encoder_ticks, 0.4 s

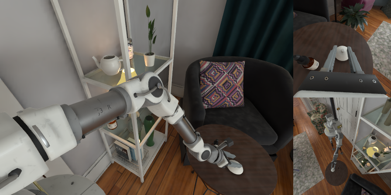R joints 3 96 -32 73 -146 26 26, 593 -366 672, 52 -64 -57, -78 -63 0, 34. Torso joints 341. Camera 113 -212 1304, 67 43 -61, 52 -85 -4
2083,3141,1679,2878,386,2339,2347,34,341

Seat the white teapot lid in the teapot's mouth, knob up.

2104,3183,1670,2814,408,2323,2331,34,341
